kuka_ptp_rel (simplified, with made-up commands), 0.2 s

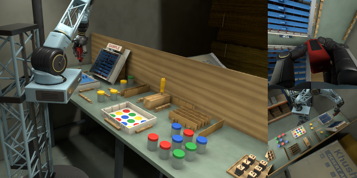R joints -64 42 37 91 -25 48 -29, 50 763 214, -10 14 -99, -72 68 17, 36, tips 0 -26 174, 30 25 179, 0 34 179, -30 -2 173. Torso joints 564. Base. Camera 480 -1136 672, 2 93 -37, 100 0 6

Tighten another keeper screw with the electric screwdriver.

GRIP(21.4)
